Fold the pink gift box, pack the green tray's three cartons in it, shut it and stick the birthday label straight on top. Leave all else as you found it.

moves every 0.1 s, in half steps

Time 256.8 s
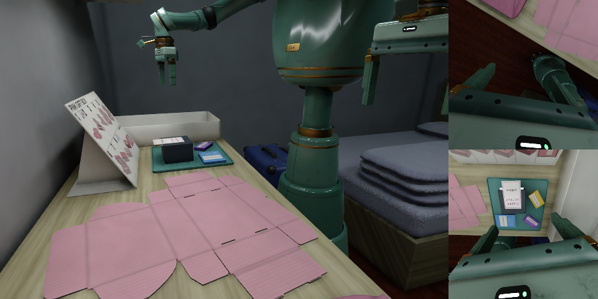C518 R445516510499600500450499586110e485450570 L572519356500600500450500587110e641444367

R500500500500500500460 L500500500500500500460
R503498477495486503460 L479496515499506503460
R505494443488466507460 L443492537498514508460
R506492421486454508460 L422490549496518512460
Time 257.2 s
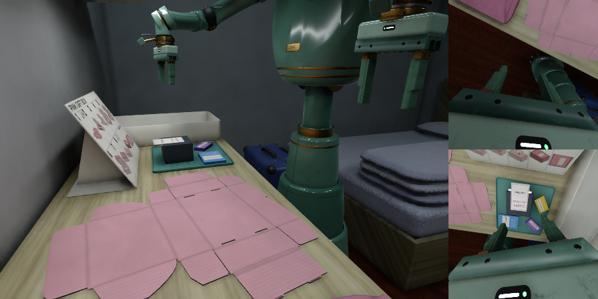C518 R446515501496600494436502576055e484451568 L564518362496600500457499590050e638448368

R507490411485448509460 L417490553497522514460
R508490413483450510460 L417490553497522514465
R509490415483450510500 L418490554497520514500
R509490415482448509500 L417490555497520514500
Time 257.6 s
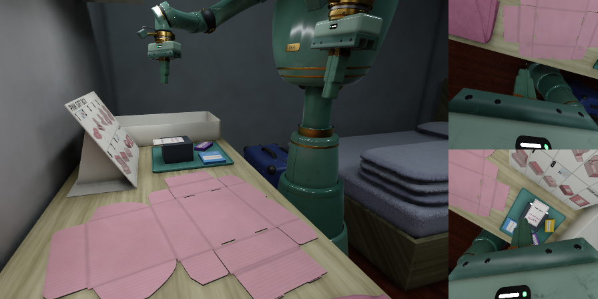C518 R448513482494598480411504545000e483455559 L545516373486599498472498596000e627460370

R509490415482450509500 L418490554497520514500
R510490417483452510500 L418488554498520513500
R511488414483450510500 L417488555498522513500e436540525
R507490438488462507500 L417490553497522514500e435538528
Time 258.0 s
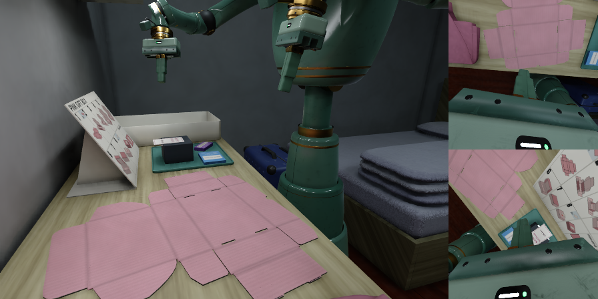C518 R450511463498594467400501509000e483458548 L526514386476597500488498599000e613468374

R503496475 L417490553497520514500e435532528
R501498497498498501500 L418488554497520514500
L419486556497520514500
L443490541497514511500
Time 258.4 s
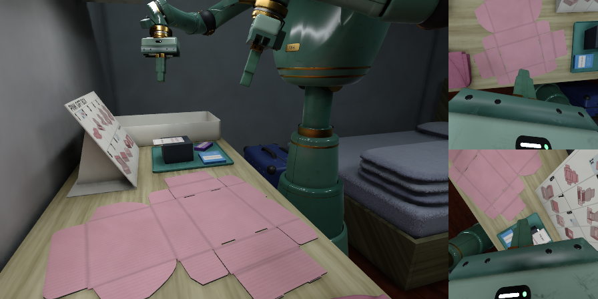C518 R450511462498594466400500505000e483458546 L509511398467595502504500600000e597474380

L475496517499506505500
hold
hold
hold
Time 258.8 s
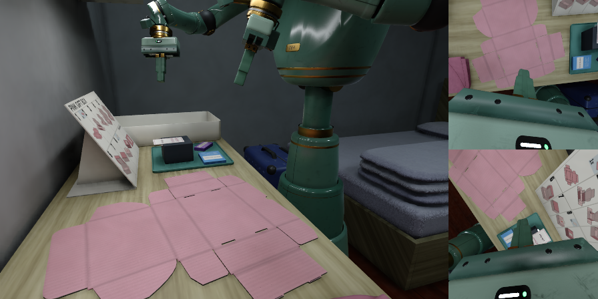C518 R450511462498594466400500505000e483458546 L507511398466594502505500600000e595475382

R501500502
hold
B499504498
B498511494
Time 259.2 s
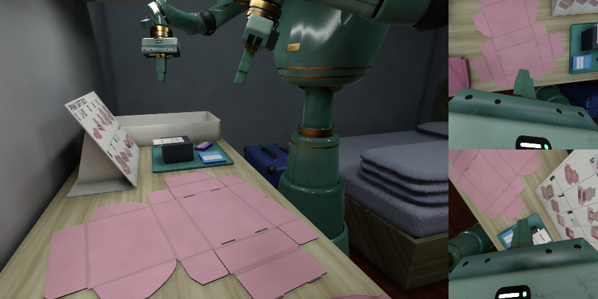C518 R450511462498594466400500506000e483458546 L507511398466594502505500600000e595475381

B497518490
B495524487
B494530483
B494535480
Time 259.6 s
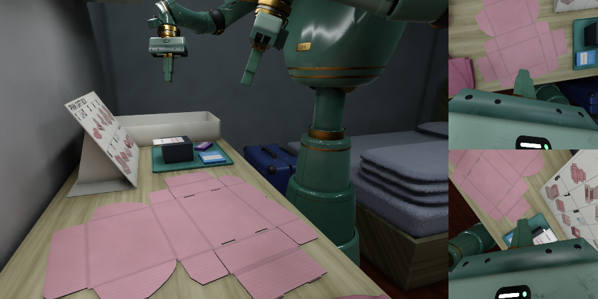C518 R457511459497594466401500511000e492458542 L511511392466594503510500600000e598475373

B493539478
B492543476
B492546475
B492546474
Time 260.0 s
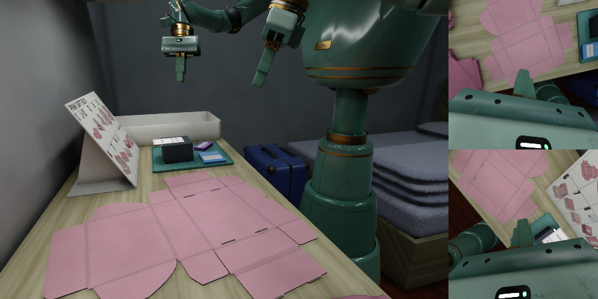C518 R468511453494594466402500518000e508458533 L516511383467594506517500598000e601475357

B492547474
B492546475
B492545475
B493541477
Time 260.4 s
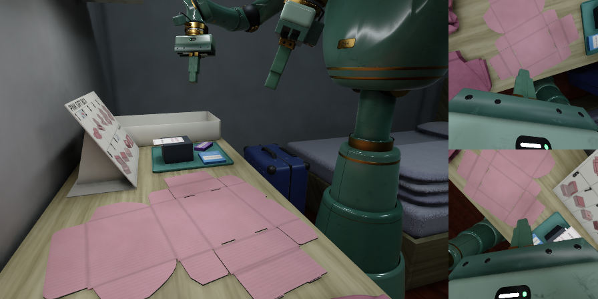C518 R478511446491594467403500526000e525458523 L521511372467594508525500597000e603475340

B493537480
B494532482
B495526485
B496519489
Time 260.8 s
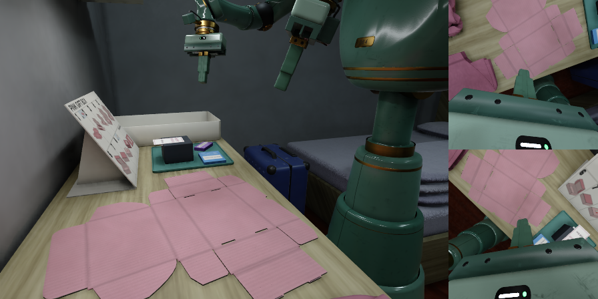C518 R484511442490594468405500531000e536458515 L524511366468594510530500595000e604475328

B498513493
hold
hold
hold
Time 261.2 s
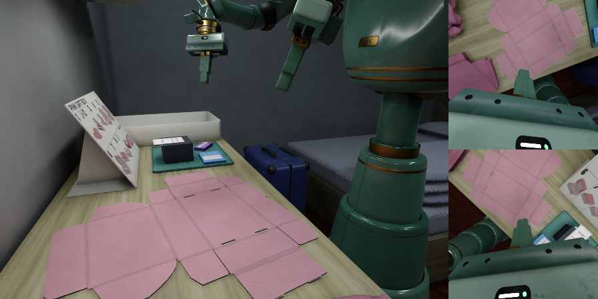C518 R485511441489594468405500531000e539458513 L524511365468594510531500595000e604475326

hold
hold
hold
hold
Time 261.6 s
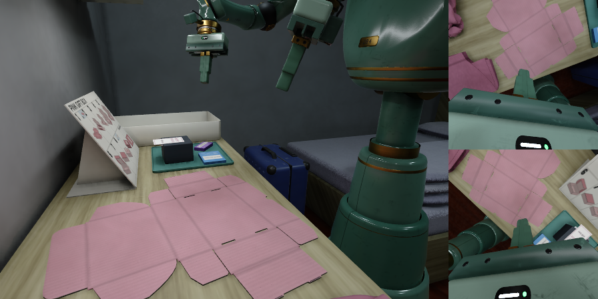C518 R485511441489594468405500531000e539458513 L524511364468594510531500595000e604475326

hold
R501500502 L501500502
R502506499e500508500 L502506499e499502494
R502516499e500518500 L502518499e497508490
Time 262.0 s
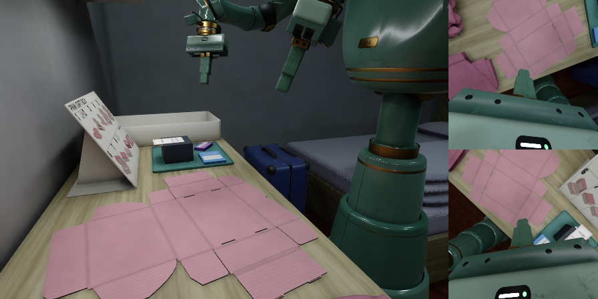C518 R485512441489594468405500531000e539459513 L524512365468594510531500595000e604475325

R500528500e498528501 L500528500e495516489
R498536501e498536501 L500536500e495526489
R500544500e498542501 L500542500e497532490
R500550500e500546500 L501550502e498536492
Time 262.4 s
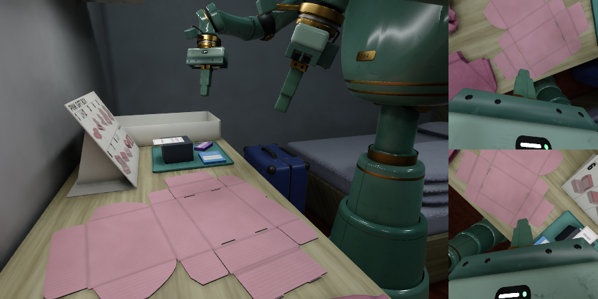C518 R485521441490594468405500531000e538467514 L524521365468594510531500595000e604480323

R501548502e500546500 L502548499e499536494
R503542501e498542501 L502542499e499536494
R502538499e498540501 L500538500e496534493
R500542500e498542501 L500540500e496536493
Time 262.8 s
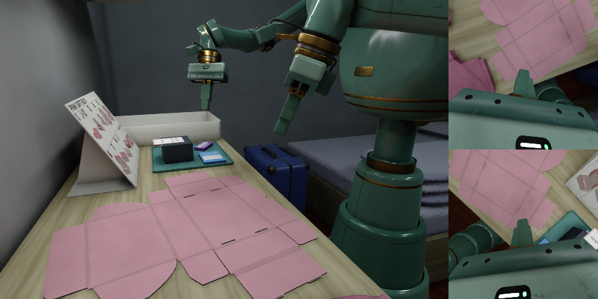C518 R485531441489594468405500531000e538477514 L524531365468594510531500595000e603488321

R500540500e497542502 L500538500e496536493
R501538502e497542502 L501540502e496536493
R501540502e497542502 L503542501e497538495
R500538500e497540502 L500538500e497536495
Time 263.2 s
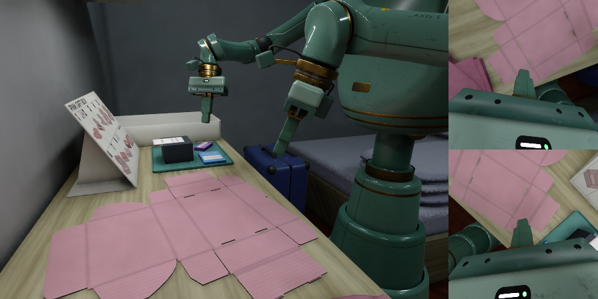C518 R485541441490594468405500531000e538486514 L524541365468594510531500595000e603497320

R500538500e497540502 L500538500e495536496
R501538502e497540502 L500538500e496536493
R503538501e495540503 L503538501e496536493
R502538499e495540503 L503540501e496536493
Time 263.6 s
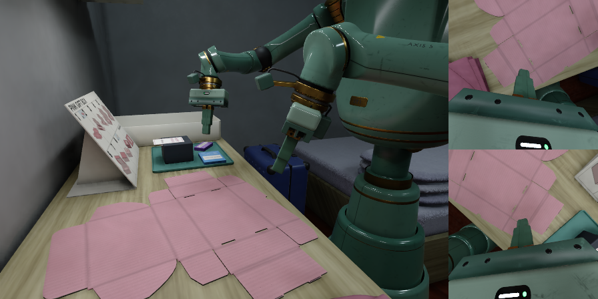C518 R485549441489594468405500531000e537495515 L524550365468594510531500595000e602505319

R500540500e494542501 L500540500e494538494
R500540500e495542503 L500538500e494538494
R502542499e495542503 L500542500e496538493
R503540501e495542503 L502540499e493536492
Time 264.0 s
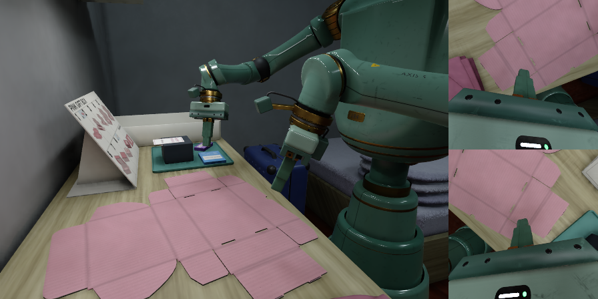C518 R485559441489594468405500531000e536505516 L524559365468594510531500595000e601513317

R501538502e495540503 L502538499e495534491
R500536500e493538504 L501538502e493534492
R500530500e491536505 L501530502e492532491
R500522500e491532505 L500522500e491526489
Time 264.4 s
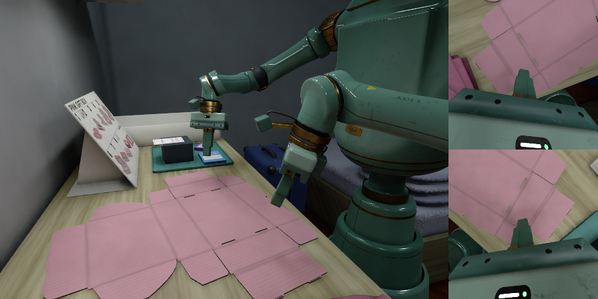C518 R485566441489594468405500531000e534513517 L524566365467594510531500595000e599521315

R500510500e495518503 L500512500e493512492
Re498504501
R503500501
L503500501
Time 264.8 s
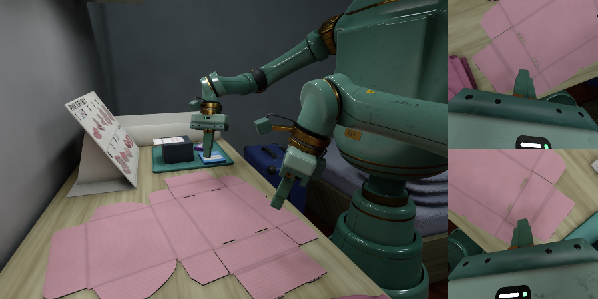C518 R485567441489594468405500531000e534515517 L524567365467594510531500595000e599522314

hold
hold
R501536497 L502538499
R500570496 L503574498
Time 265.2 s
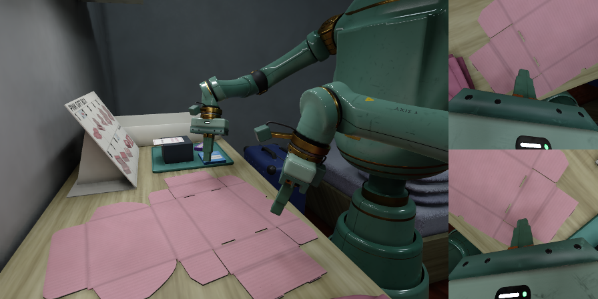C518 R485573441490594468405500531000e534517517 L524573365468594510531500595000e599523315

R500582493 L506586499
R500576496 L506578499
R501552497 L504554500
R502526499 L502528499
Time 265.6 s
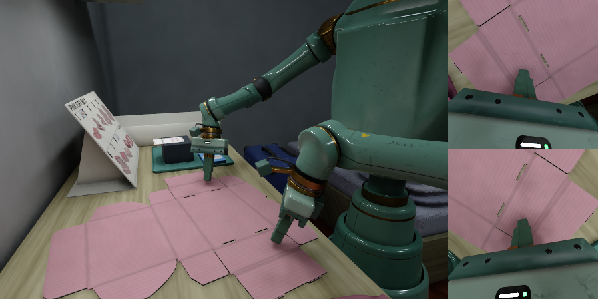C518 R485586440490594468405500531000e537523512 L525587364468594510531500595000e603529318

R502514499 L500514500
R501512502 L501512502
R501510502 L501508502
R501510502500498500500
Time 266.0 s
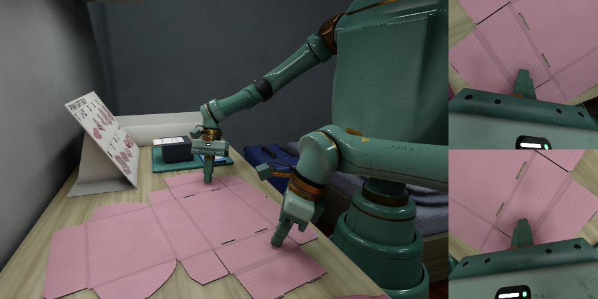C518 R485587440489594467405500531000e537524512 L525588364467594510531500595000e603530319

hold
hold
L500506500
R504510502502502499500 L503506501
R519510505502504499500 L509506499502504499500
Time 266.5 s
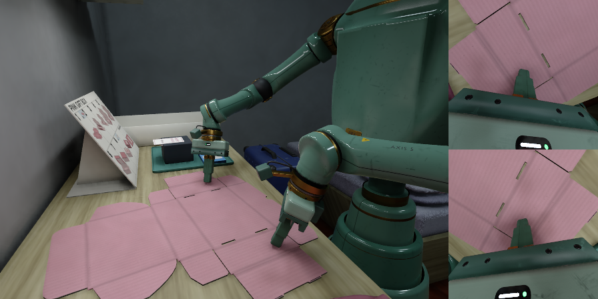C518 R485587440489594467405500532000e537524512 L525588364467594511531500595000e603530319

R540510511502506499500 L519508500502508499500
R560512515501510497500 L529508501499510498500
R571512520501514497500 L534508503499512498500
R577510523501514497500 L536508506501514497500
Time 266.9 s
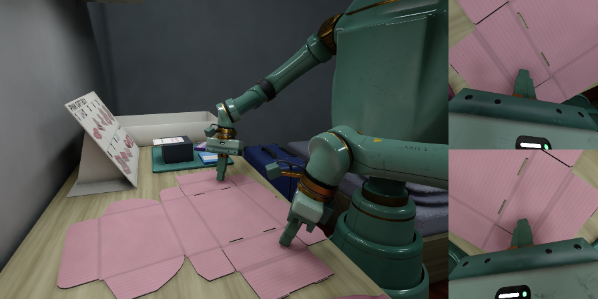C518 R497587443485593468408499540000e542525520 L530588365467594513539500592000e607529316

R580510524502514496500 L537508508501516497500
R577510526502514496500 L535508511501516497500
R572510526501512497500 L532508514501514497500
R562510525500510496500 L527508514501512497500
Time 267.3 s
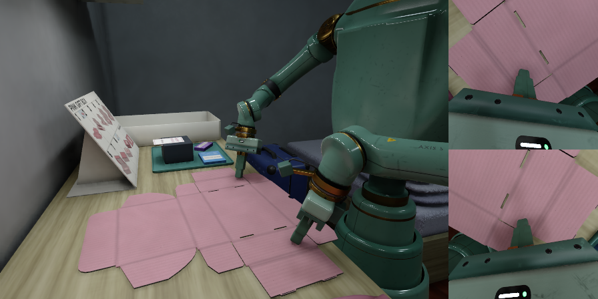C518 R511587448482593470413499549000e549525530 L536588367469594517549500587000e610527314

R552510520501510495500 L523508512499510498500
R531510512 L514508508
R516510507
hold
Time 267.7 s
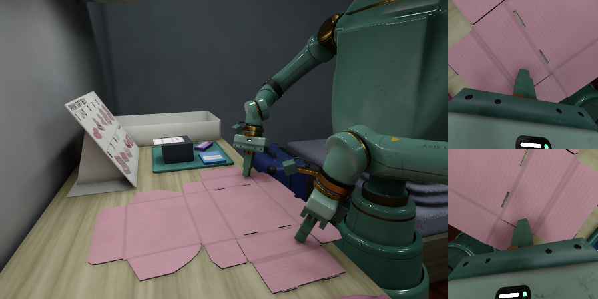C518 R516587450481594470415500552000e552525533 L538588368469594517551501586000e612527313

hold
R515510505501502497500 L507508503501504497500
R526510508502506499500 L509508504501506497500
R531510512502506499500 L510508505501506497500
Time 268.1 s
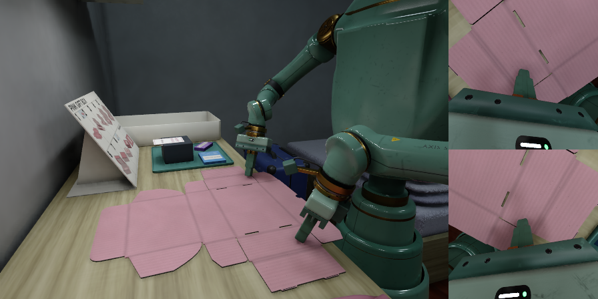C518 R519587451480593471416499554000e554525534 L538588368470594518554500584000e612527313

R528510511501506497500 L509508506501506497500
R520510509 L506508506
hold
R507510503
hold
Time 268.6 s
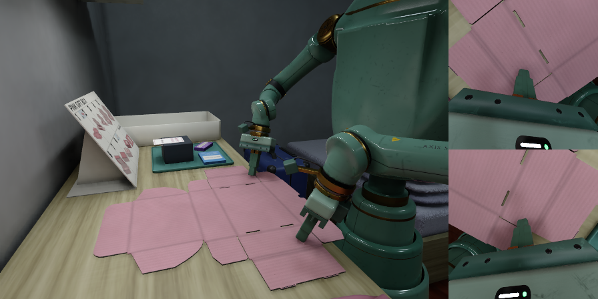C518 R521587452479593471417500556000e555525536 L539588368471594519555500583000e612527313

R504506502501496497500 L501504506
R494486494489484505500 L478486518498500497500
R491468485475472513500 L450468537497500495500
R526470473470478516500 L434472557496510493500
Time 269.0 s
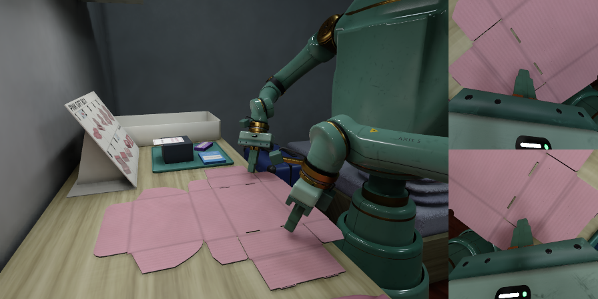C518 R520583450479588457411500545000e556522539 L531584374474595518556500583000e605528316

R570488462472490515500 L434490568493520492500
R592496456473496514500 L434498573492526491500
R600500456472500512500 L432500574493528492500
R598502457474500511500 L439510572494524494500
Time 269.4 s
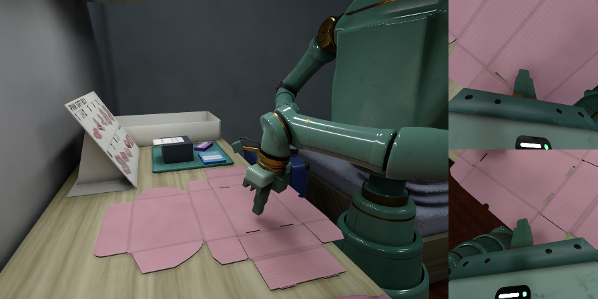C518 R541583440472575440409500542000e569527543 L517584390484597517572500570000e584529332

R592506458474500511500 L451522562494518494500
R569528456474500511500 L472520535496512498500
R539550453477500512500 L493512511
R494552448482500509500 L500510500
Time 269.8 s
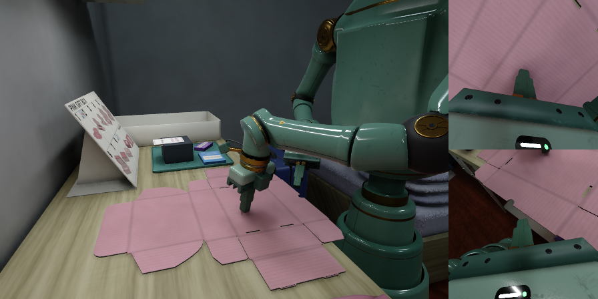C518 R553590430467560428409500542000e586536539 L512588397487598516577500564000e575529343

R457544449489500505500 L501510497
R460526468 L499510498
L500514500
R490502499501500502500 L504518502
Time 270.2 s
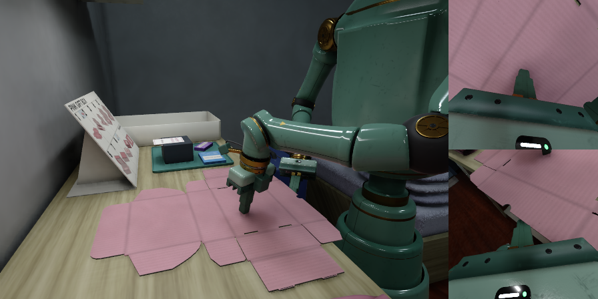C518 R548594424466557425409500542000e585541532 L511589397486598515576501564000e576529343

R490498499 L504522502
R488474496
R483446492502500499500
R475438489513500494500
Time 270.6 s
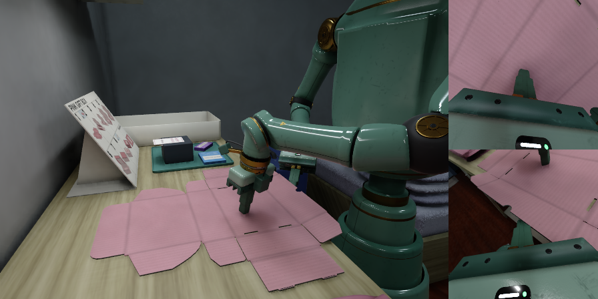C518 R547587424466559427409500542000e583540533 L511589397486598515576501564000e576529343

R470442490524500490500
R464448487529500487500e421496466
R458456485531498486500e416498450
R451466485533498485500e416500439
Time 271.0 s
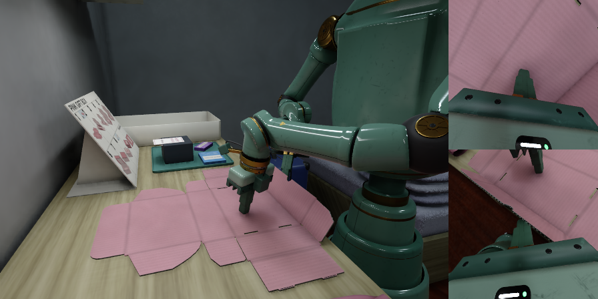C518 R540577422473577442410500543000e568539527 L511589397486598515576501564000e576529343

R446476484533498485500
R442488481533498485500
R440500482531498486500
R444512485532498487500
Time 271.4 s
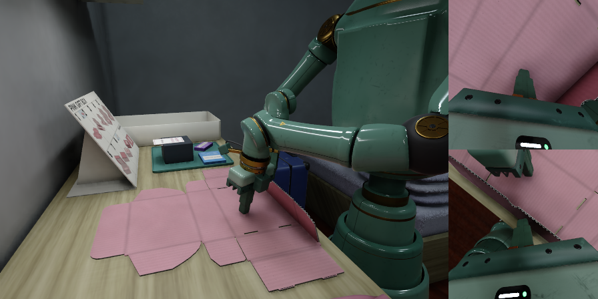C518 R529576419483591462409501542000e552538511 L511589397486598515576501564000e575530343

R448518487530498489500
R465512493519500493500
R490500499
R523486512
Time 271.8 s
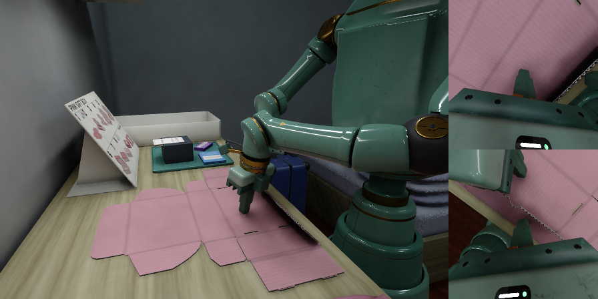C518 R525578417488596473409500542000e546536502 L511589397486598515576501564000e576530343

R556476522500500500500
R570490535503498498500 L505522501
R568508543505496497500
R556520557510492497500
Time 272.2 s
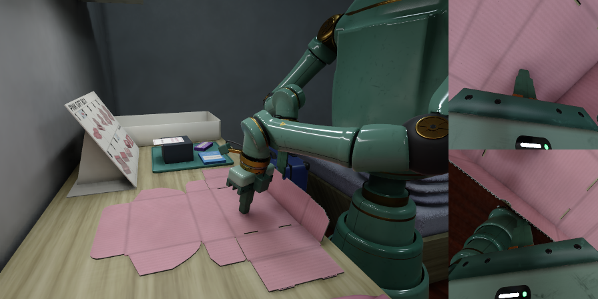C518 R540577425489596475409500541000e550537509 L511589397486598515576501564000e576530343

R536524571513490494500
R510524583515486493500
R492522587517484494500
R483518588517484494500
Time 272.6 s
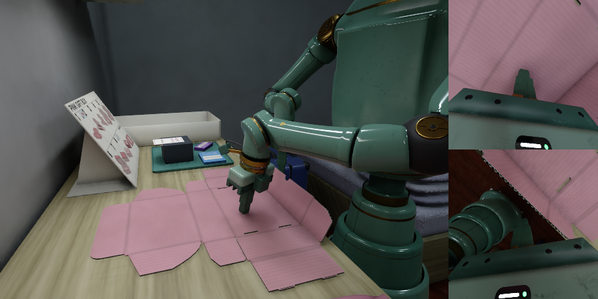C518 R542582443495599485405500531000e552533522 L511589397486598515576501564000e576530343

R481516580516486495500
R486510550511492495500
R494504518
hold
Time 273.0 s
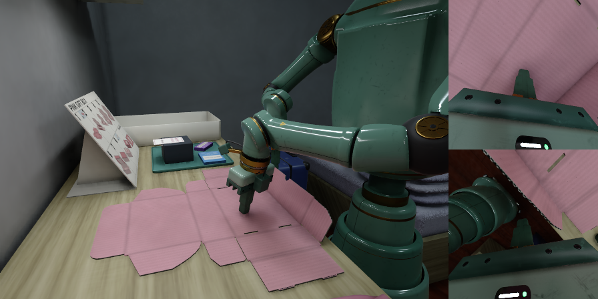C518 R540584452498600491403500526000e552529528 L511589397486598515576501564000e576530343

hold
R468488505500498500500
R435474509
R425470503
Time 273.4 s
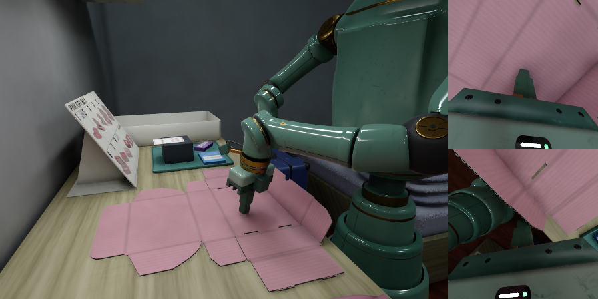C518 R531580453498600491403500525000e549526529 L511589397486598515576501564000e576530343

R428470492
R433474475
R439480457e469502449
R456486440
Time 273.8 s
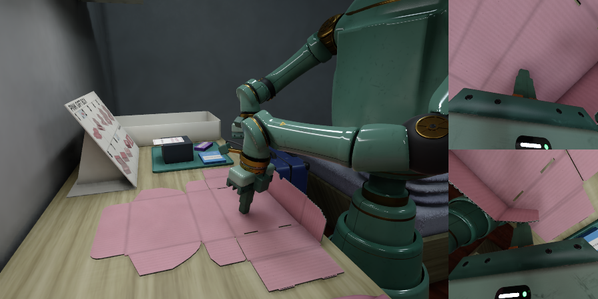C518 R518575447498600492403501525000e542524522 L511589397486598515576501564000e576529343

R476492430
R502496426
R526500431
R548508445
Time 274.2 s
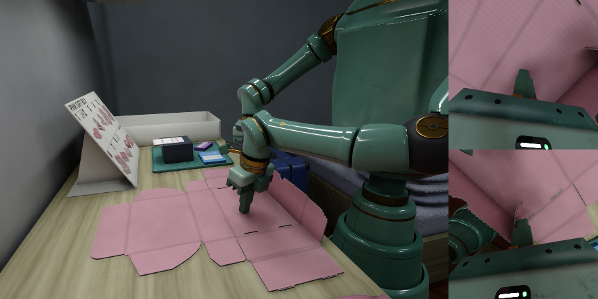C518 R520575431498600492403500525000e537526507 L511589397486598515576501564000e576529343

R559512462
R538508482
hold
hold
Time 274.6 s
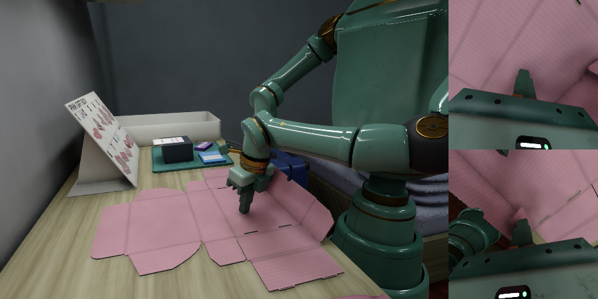C518 R527576428498600492403500525000e538528504 L511589397486598515576501564000e576529343

hold
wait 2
R499502498
hold
hold
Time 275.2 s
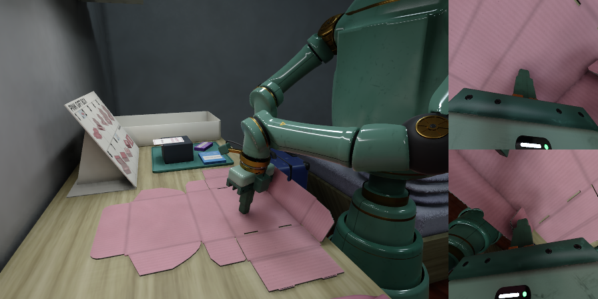C518 R527576428498600491403500525000e538528504 L511589397486598515576501564000e576529343

hold
R471470510500508500500
R445440522500518500500 L504516500501496497500
R432436523500530500500 L500482481499480494500
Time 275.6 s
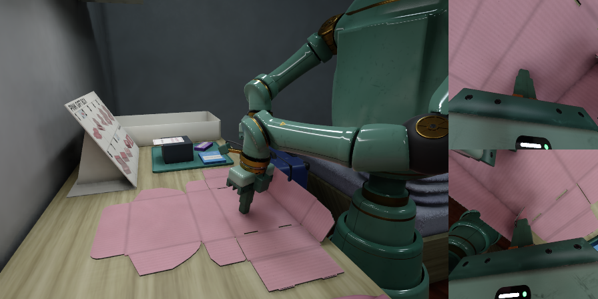C518 R521570430497600491405500531000e535524505 L511589397486598515576501565000e576529343

R424448521502542499500e474462504 L496448458498464492500
R418474524503550498500e484476500 L488442437498452492500
R415502530503552498500 L486462419497444490500
R414520536504550495500 L485484413497442490500
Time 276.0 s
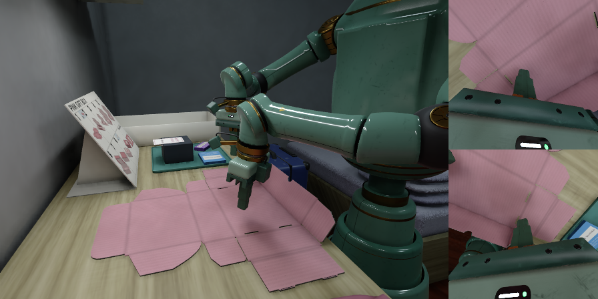C518 R504564436496600494422501563000e531518506 L509579384488599508549498587000e575525337

R414526536504550495500 L483492410498444489500
R416530535503550498500 L485498411498444489500
R414530536503550498500 L485496411498444489500
R418534534505548497500 L485496411497444490500
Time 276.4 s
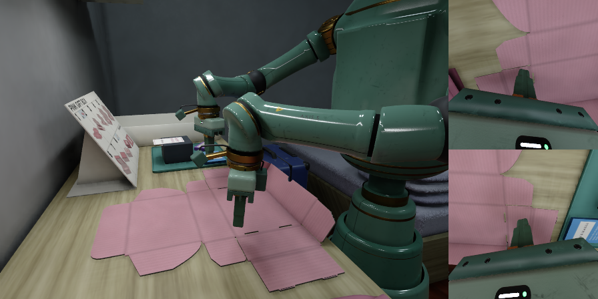C518 R485570444499600498451502587000e529516502 L505578364494600503508497600000e575520332

R425544531504544500500 L486502415497446490500
R451566523503530501500 L488532430498456492500
R478580513501512502500 L494560452499472494500
R494560506 L500550477499486498500
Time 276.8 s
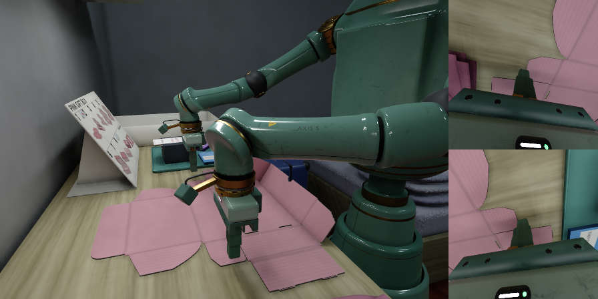C518 R473583449501600500473501596000e529518494 L503585349501600501475500597000e573519333

R501534502 L500528493
R502516499501500502500 L501514502
R502512499 L501512502
R500510500 L500510500
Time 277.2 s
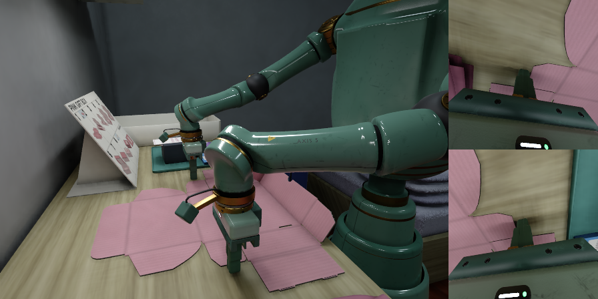C518 R473588449501600500473500596000e530519492 L503590348500600500473500596000e573520334

R501508502 L501508502
R501506502
L501504502
R500506500500500500500
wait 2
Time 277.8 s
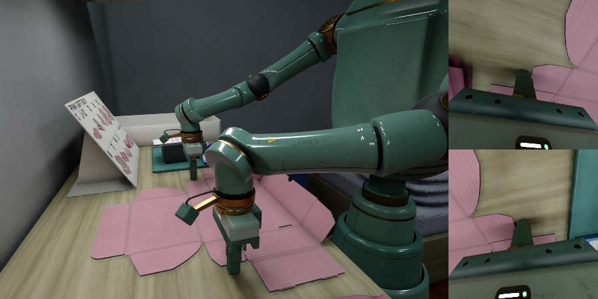C518 R473588449500600500473500596000e530519491 L503590348500600500473500596000e573521335

R503506493 L498504508
R505504485 L497504514
R507504477 L495504519
R507504477 L497504514
